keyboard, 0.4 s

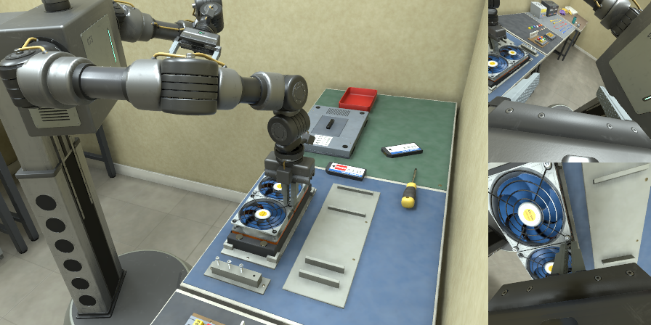R 70 633 806, 0 100 1, 90 0 -43, 8. L -184 381 1142, -30 38 -88, -95 -24 22, 110. Base. Camera 717, -4 54 84, 100 7 0

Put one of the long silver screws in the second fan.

R> f2 z10
